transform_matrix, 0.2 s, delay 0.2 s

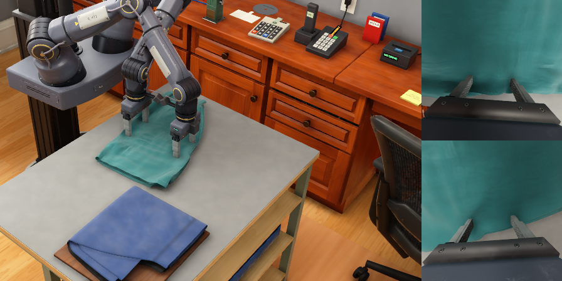R 574 -133 20, 0 0 -100, 1 100 0, 86. L 377 -132 20, 0 0 -100, -1 -100 0, 85. Base. Camera 1327 -1359 1189, -37 69 -62, 86 51 6
right matrix: -1.000 0.007 -0.002 0.574 0.007 1.000 -0.002 -0.133 0.002 -0.002 -1.000 0.020; gripper: 0.086
left matrix: 1.000 -0.007 -0.002 0.377 -0.007 -1.000 0.002 -0.132 -0.002 -0.002 -1.000 0.020; gripper: 0.085
base: 0.000 0.000 0.000

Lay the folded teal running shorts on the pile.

right matrix: -1.000 0.007 -0.002 0.573 0.007 1.000 -0.002 -0.133 0.002 -0.002 -1.000 0.012
left matrix: 1.000 -0.007 -0.002 0.377 -0.007 -1.000 0.002 -0.132 -0.002 -0.002 -1.000 0.015
